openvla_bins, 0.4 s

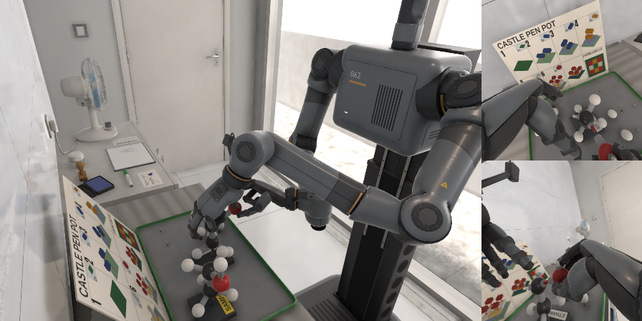R -10 127 859, -84 54 -7, -51 -72 47, 30, tips 17 25 123, 26 70 124, 6 72 124, -14 43 56. L -63 140 766, 3 65 76, 81 -47 36, 96, tips 17 13 122, 29 -103 125, 6 -107 125, -13 -40 67. Base. Camera 1481, 2 -88 -47

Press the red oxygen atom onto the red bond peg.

126 129 128 129 127 129 39 128 128 128 128 128 128 128 128 128 128 128 128 128 128 128 128 128 128 255 128 128 128 128 128 128 128 128 128 128 128 128 128 128 128
